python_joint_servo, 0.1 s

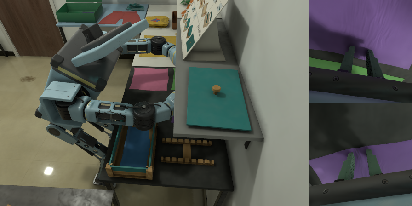R joints 121 6 -93 53 90 -86 -46, 644 -53 14, 0 0 -100, -100 -5 0, 26. L joints 119 24 -89 69 -94 88 -42, 633 163 14, 0 1 -100, -100 -5 0, 26. Torso joints 308. Base. Camera 558 -848 910, -12 71 -70, 99 14 -3
right.servo_j([2.108, 0.101, -1.623, 0.917, 1.570, -1.499, -0.809])
right.gripper.move(0.026)
left.servo_j([2.074, 0.414, -1.556, 1.204, -1.641, 1.532, -0.726])
left.gripper.move(0.026)
torso.move(0.308)
base.move(0.000, 0.000, 0.000)

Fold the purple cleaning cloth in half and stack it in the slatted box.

right.servo_j([2.100, 0.098, -1.622, 0.908, 1.573, -1.496, -0.815])
right.gripper.move(0.021)
left.servo_j([2.069, 0.413, -1.558, 1.198, -1.643, 1.526, -0.731])
left.gripper.move(0.021)
